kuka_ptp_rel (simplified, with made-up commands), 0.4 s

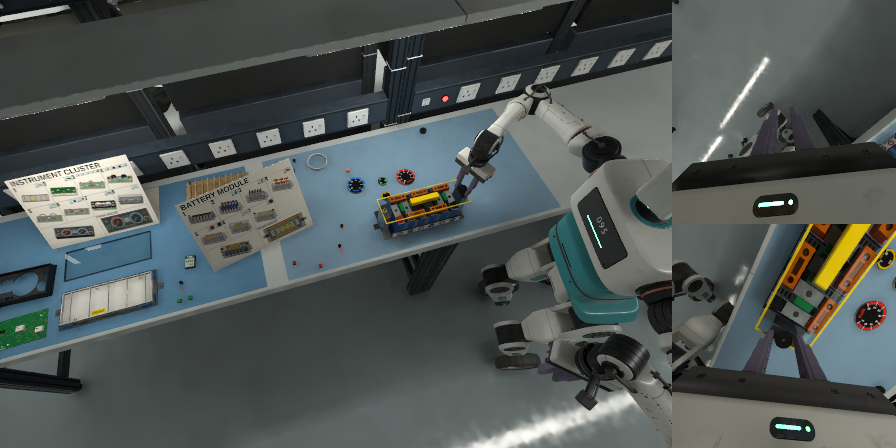R joints 59 74 -60 123 -97 95 10, 363 -329 881, 1 0 -100, 61 -80 1, 39. L joints 105 75 -73 119 110 -115 111, 333 341 1064, 0 0 -100, 88 -48 0, 22. Torso joints 335. Base. Camera 827 432 2004, 2 -48 -87, -100 2 -3

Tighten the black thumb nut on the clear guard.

R: PTP_REL {A1 2.21, A2 0.45, A3 -2.50, A4 -0.09, A5 0.55, A6 -0.95, A7 -47.53}
L: PTP_REL {A1 0.04, A2 -0.03, A3 0.02, A4 -0.04, A5 0.03, A6 -0.05, A7 0.01}
